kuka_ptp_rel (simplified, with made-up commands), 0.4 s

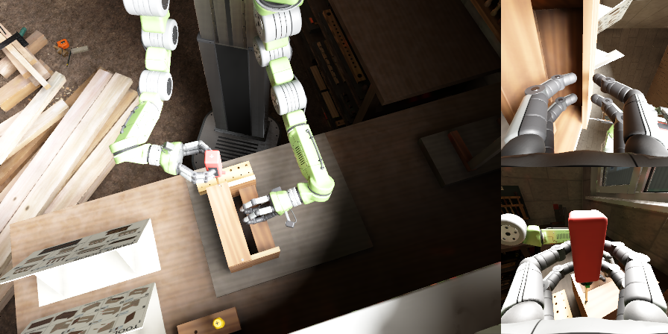R joints -6 -2 52 65 121 -115 61, 487 98 1152, -11 98 -15, 99 12 3, 35, tips 19 -22 145, 18 28 147, -18 28 147, -18 -22 144. L joints 33 -11 70 22 111 -108 115, 566 218 975, 51 -83 -24, 12 -21 97, 23, tips 19 19 147, 18 -20 146, -18 -19 146, -18 19 147. Torso joints 752. Base. Camera 888 334 2208, -37 -11 -92, -24 97 -2

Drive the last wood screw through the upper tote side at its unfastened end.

R: GRIP(19.6)
L: GRIP(22.7)
